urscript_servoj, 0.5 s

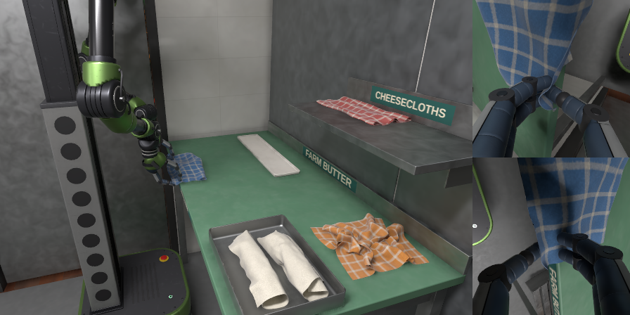R joints -67 -27 91 2 -65 66, 225 -78 807, 62 0 -79, 79 0 62, 15, tips 0 -17 146, 12 15 147, -12 16 147. L joints -44 -35 96 2 -62 43, 233 154 812, 62 0 -79, -79 0 -62, 0, tips 0 0 144, 12 -7 146, -12 -8 146. Torso joints 818. Base. Camera 103 -1269 1393, 28 88 -39, 95 -31 -1
servoj([-1.1641, -0.4687, 1.5911, 0.0305, -1.1366, 1.1495]) # right
rq_move(224) # right
set_thumb([0.000, -0.017, 0.146]) # right
set_index([0.012, 0.015, 0.147]) # right
set_middle([-0.012, 0.016, 0.147]) # right
servoj([-0.7611, -0.6089, 1.6725, 0.0264, -1.0863, 0.7491]) # left
rq_move(255) # left
set_thumb([0.000, 0.000, 0.144]) # left
set_index([0.012, -0.007, 0.146]) # left
set_middle([-0.012, -0.008, 0.146]) # left
set_torso([0.818])
set_base([0.000, 0.000, 0.0000])

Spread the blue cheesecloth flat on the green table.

servoj([-1.1445, -0.5046, 1.6121, 0.0316, -1.1225, 1.1292]) # right
rq_move(208) # right
set_thumb([0.000, -0.021, 0.146]) # right
set_index([0.012, 0.020, 0.147]) # right
set_middle([-0.012, 0.020, 0.147]) # right
servoj([-0.7544, -0.6073, 1.6685, 0.0298, -1.0871, 0.7418]) # left
set_thumb([0.000, -0.016, 0.134]) # left
set_index([0.012, 0.009, 0.138]) # left
set_middle([-0.012, 0.008, 0.139]) # left
